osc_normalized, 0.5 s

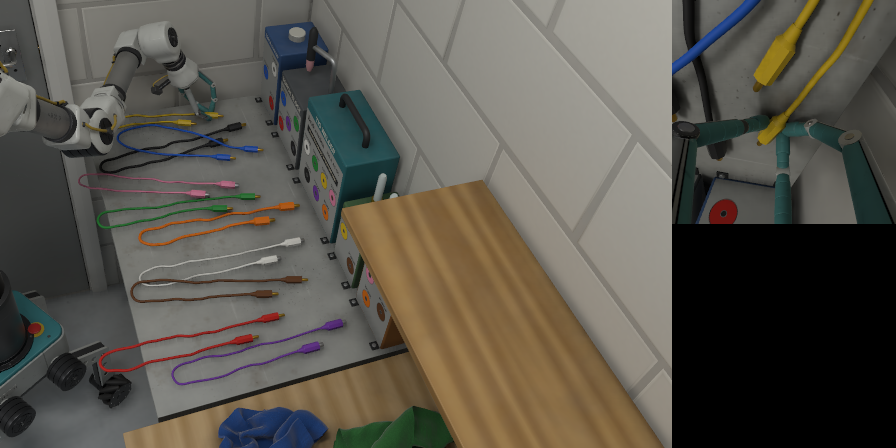R 723 -103 16, 39 -19 -90, 71 69 16, 9, tips 0 -24 199, 4 1 200, -4 1 200. Base. Camera -438 -1157 1372, 59 30 -75, 58 -81 13

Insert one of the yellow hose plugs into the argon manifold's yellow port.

[0.000, -0.011, 0.205, -0.053, -0.042, -0.014, 0.64, 0.000, 0.040, -0.017, -0.049, -0.024, -0.031, 0.048, -0.030, -0.031, 0.000, 0.000, 0.000]
